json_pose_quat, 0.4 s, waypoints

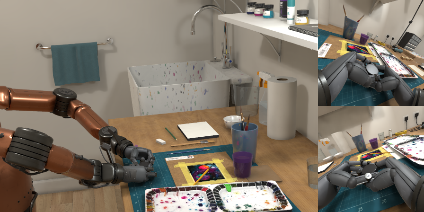R 584 -90 26, 48 79 -38, 86 -52 1, 20, tips 15 21 103, 18 50 104, 3 58 105, -9 37 47. L 577 -109 48, -1 -96 -29, -100 1 1, 15, tips 11 -20 103, 14 -54 104, 5 -40 52, -8 -36 46. Camera 435 -1484 656, 14 95 -28, 99 -16 -6
{"right": {"position": [0.584, -0.090, 0.026], "rotation": [0.270, -0.722, -0.410, -0.487], "gripper": 0.020, "thumb": [0.015, 0.021, 0.103], "index": [0.018, 0.050, 0.104], "middle": [0.003, 0.058, 0.105], "ring": [-0.009, 0.037, 0.047]}, "left": {"position": [0.577, -0.109, 0.048], "rotation": [0.426, 0.566, -0.569, 0.417], "gripper": 0.015, "thumb": [0.011, -0.020, 0.103], "index": [0.014, -0.054, 0.104], "middle": [0.005, -0.040, 0.052], "ring": [-0.008, -0.036, 0.046]}}

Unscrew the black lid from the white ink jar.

{"right": {"position": [0.583, -0.089, 0.024], "rotation": [0.269, -0.724, -0.405, -0.489], "gripper": 0.006, "thumb": [0.014, 0.065, 0.078], "index": [0.017, 0.033, 0.096], "middle": [0.004, 0.035, 0.093], "ring": [-0.009, 0.036, 0.047]}, "left": {"position": [0.583, -0.108, 0.047], "rotation": [0.358, 0.641, -0.485, 0.475], "gripper": 0.000, "thumb": [0.020, -0.065, 0.077], "index": [0.021, -0.015, 0.078], "middle": [0.005, -0.038, 0.052]}}
